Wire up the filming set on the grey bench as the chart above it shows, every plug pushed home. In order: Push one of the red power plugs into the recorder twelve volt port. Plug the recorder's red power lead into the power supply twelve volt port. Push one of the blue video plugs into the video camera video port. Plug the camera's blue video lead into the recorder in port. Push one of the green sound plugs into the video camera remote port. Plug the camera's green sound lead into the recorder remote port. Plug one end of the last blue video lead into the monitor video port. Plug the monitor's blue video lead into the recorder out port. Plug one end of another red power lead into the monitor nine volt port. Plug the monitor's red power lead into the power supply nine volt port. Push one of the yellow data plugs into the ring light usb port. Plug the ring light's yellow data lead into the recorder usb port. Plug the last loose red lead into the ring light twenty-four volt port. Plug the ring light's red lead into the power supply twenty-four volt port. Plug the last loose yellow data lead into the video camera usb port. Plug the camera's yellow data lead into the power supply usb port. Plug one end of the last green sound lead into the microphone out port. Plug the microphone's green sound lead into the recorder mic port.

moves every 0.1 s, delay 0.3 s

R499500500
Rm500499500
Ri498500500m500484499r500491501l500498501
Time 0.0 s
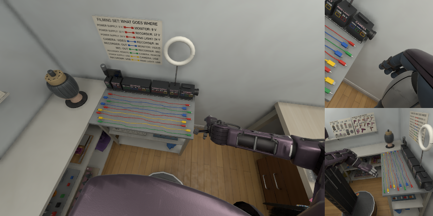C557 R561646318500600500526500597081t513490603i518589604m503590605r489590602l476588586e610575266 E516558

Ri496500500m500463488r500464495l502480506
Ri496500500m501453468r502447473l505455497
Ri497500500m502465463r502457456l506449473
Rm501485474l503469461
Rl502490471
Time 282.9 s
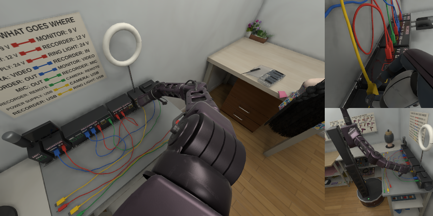C552 R470656383456580541426493434005t513527605i513552606m506537556r492536550l482534545e538584338 E441552

R499499500t499511497m500500498r499500498l500501499
R498499501t500518494i503483494m500500499
R497500502t501527488i505474487r500500499
R496501503t502529487i506472485m500500499
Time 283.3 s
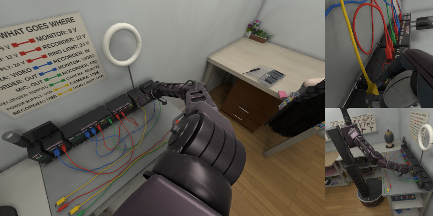C552 R470656383456580541426493434005t513527605i513552605m506537555r492536549l482534545e537585338 E441552

R495500504i505472485l501500499
R495499504r500501499
hold
hold
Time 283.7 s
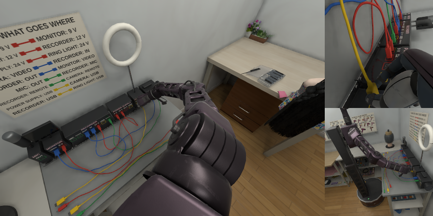C552 R469656384456580541426493434004t513528604i513551605m506537554r492536548l481535544e536585338 E441552

R496500504t502532484i506470483
R496500505t502534482i506468481m500501499
Ri507467480
R495500505t502534482
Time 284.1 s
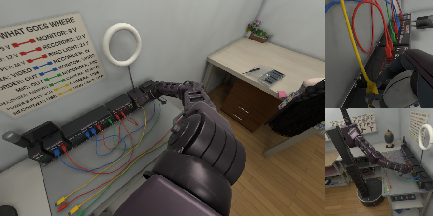C552 R469656384456580541426493433004t514528605i514551605m506537553r492536547l482535543e535585338 E441552

R495500506
R494500506
R494501506
R494501506
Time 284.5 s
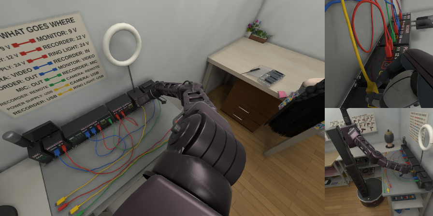C552 R468656385455580541426493433004t514528604i514551605m506538552r492536547l482535543e534586339 E441552

R496500504
R497500503
hold
hold
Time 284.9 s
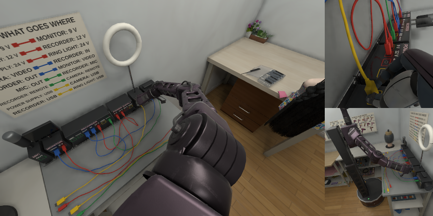C552 R468656386455580541426493433004t512528604i513551605m506538552r492536547l482535543e532586338 E441552

R498500500
R499499497t501527488i505474487
R499499497t500510497i501490497
Rt500499500i500501500
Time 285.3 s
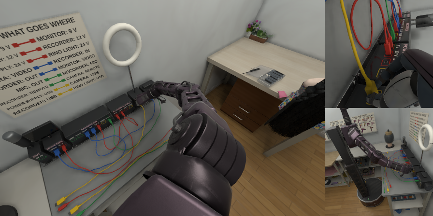C552 R467656386455580541426493433004t512528604i513551605m506538552r492536547l482535543e531586338 E441552

Rt501497500i500503500
Rt500496500i500505500
Rt500495500i500506500m500499504r500498502l500500502
Ri500503500m500498506r500499502l500499503
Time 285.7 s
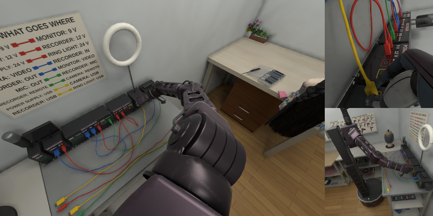C552 R468656385456579541425493434007t512526605i513552605m506538552r492536547l482535543e534585338 E441552

Rt501498500m500499507r500498505l500498505
R501499498m500500505r500499503
R502494496t500501500m499500504l500500502
R504488494r500500502l500500501
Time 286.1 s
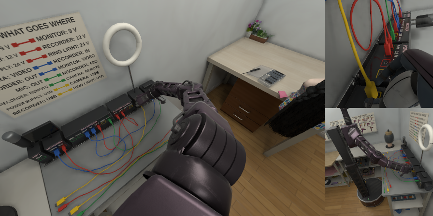C552 R468656385456579541426493434013t512521605i513558605m506537557r492535549l482534545e534585338 E441552

R509481489l500500501
R512476482t500502500m500500501r500500503l501499502
R507476471t500501500l500500501
R498480460l500500501
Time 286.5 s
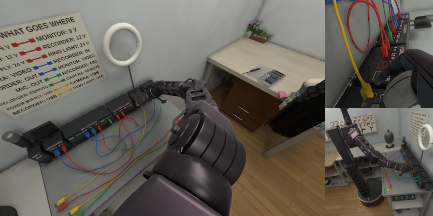C552 R469653383456580541425493434013t513522605i513557605m505536562r492534553l482533548e537583338 E441552

R491484453t500499500
R486487451
R484488451
R485489453
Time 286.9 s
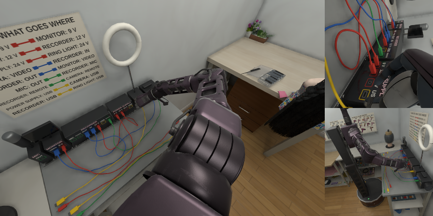C552 R471645373456579542425493434012t513523605i513557605m505536562r492534555l482533550e550572340 E441552

R487490460
R489493469
R493495482
hold
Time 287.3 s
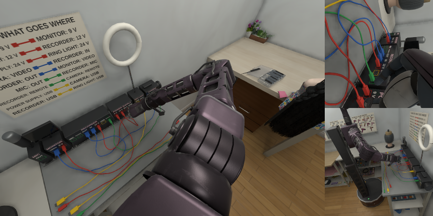C552 R466639351456579542425493434013t513522605i513557605m505536562r492534555l482533550e553564341 E441552

R499500498
hold
hold
hold
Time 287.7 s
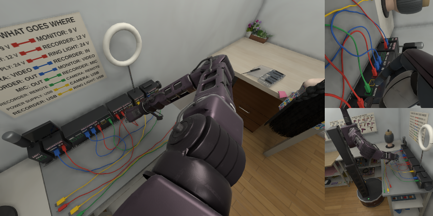C552 R464637345456579542425493434013t513522605i513557605m505536562r492534555l482533550e551561342 E441552

hold
R498499499
hold
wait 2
B500501504
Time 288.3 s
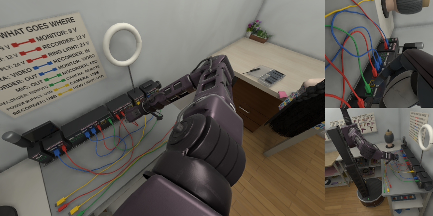C552 R464638345455579541426493434013t513522605i513557605m505536562r492534555l482533550e551561342 E441552

B501503516
B502506533
B504509548
B504511559
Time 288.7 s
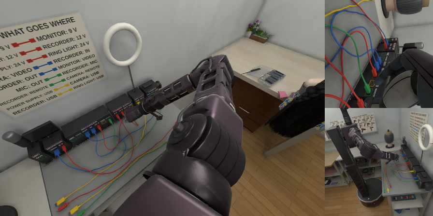C552 R464638345455579541426493434013t513522605i513557605m505536562r492534555l482533550e550561342 E441552

B504512565
B504512564
B504511560
R499499499 B504510552
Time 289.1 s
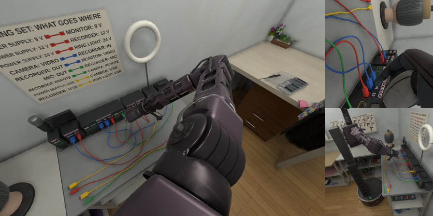C552 R464638345455579541426493434013t513522605i513557605m505536562r492534555l482533550e550561342 E440552

B503507537
B502504520
hold
hold
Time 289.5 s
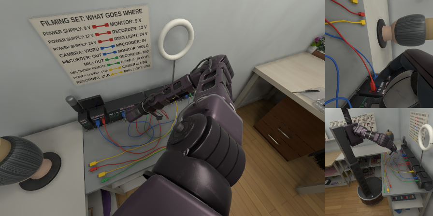C552 R464638345456580541426493434013t513522605i513557605m505536562r492534555l482533550e548561343 E441552

hold
hold
hold
hold
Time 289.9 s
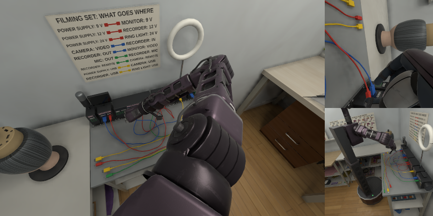C552 R464638345456580541426493434013t513522605i513557605m505536562r492534555l482533550e551561342 E441552

R496500497500498500500
R487502492500492501500
R476504484500485502500
R467506476501478503500
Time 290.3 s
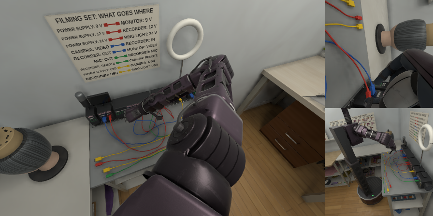C552 R464638345455579541426493434013t513522605i513557605m505536562r492534555l482533550e551561342 E441552

R460506469502472503500
R457507464503466503500e462534498
R458508461503464502500e457537494
R462508460503463502500e453535490
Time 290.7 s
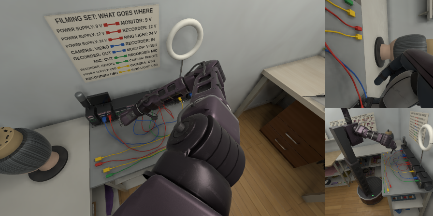C552 R457639340448579534437491423013t513522605i513557605m505536562r492534555l482533550e545568343 E441552

R468506462503465501500e452529488
R473505463503467500500e452525486
R480503468503471499500e457519485
R485501473502476498500e463514486
